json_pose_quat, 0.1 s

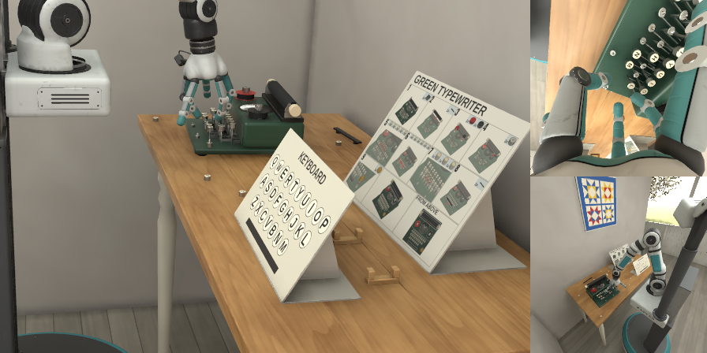R 421 133 96, 15 0 -99, 88 -45 14, 44, tips 0 -30 147, 113 -37 129, 18 24 146, -18 24 147, -113 -37 129. Base. Camera 26 -1667 580, 27 90 -33, 96 -27 7
{"arm": {"position": [0.421, 0.133, 0.096], "rotation": [0.041, 0.850, 0.521, 0.065], "gripper": 0.044, "thumb": [0.000, -0.030, 0.147], "index": [0.113, -0.037, 0.129], "middle": [0.018, 0.024, 0.146], "ring": [-0.018, 0.024, 0.147], "little": [-0.113, -0.037, 0.129]}, "base": [0.000, 0.000, 0.000]}

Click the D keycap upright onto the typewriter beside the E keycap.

{"arm": {"position": [0.408, 0.073, 0.087], "rotation": [0.029, 0.894, 0.446, 0.045], "gripper": 0.045, "middle": [0.018, 0.024, 0.147], "little": [-0.113, -0.036, 0.129]}}
